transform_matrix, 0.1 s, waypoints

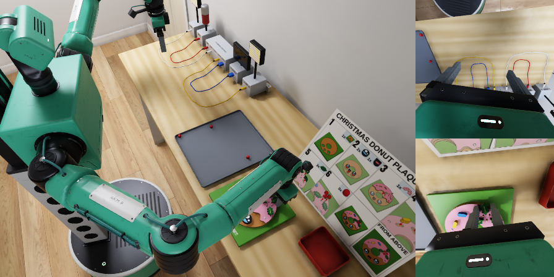R 690 -348 41, 0 0 -100, 36 -93 0, 27. L 421 353 260, 0 0 -100, 0 100 0, 110. Base. Camera 425 -756 925, 9 63 -77, 98 -20 -6
right matrix: 0.935 0.356 -0.002 0.690 0.356 -0.935 0.002 -0.348 -0.001 -0.002 -1.000 0.041; gripper: 0.027
left matrix: -1.000 -0.001 -0.002 0.421 -0.001 1.000 -0.001 0.353 0.002 -0.001 -1.000 0.260; gripper: 0.110
base: 0.000 0.000 0.000

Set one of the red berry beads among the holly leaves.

right matrix: 0.934 0.356 -0.001 0.690 0.356 -0.934 0.002 -0.349 0.000 -0.002 -1.000 0.044
left matrix: -1.000 -0.001 -0.001 0.421 -0.001 1.000 -0.001 0.353 0.001 -0.001 -1.000 0.260
base: 0.000 0.001 0.000
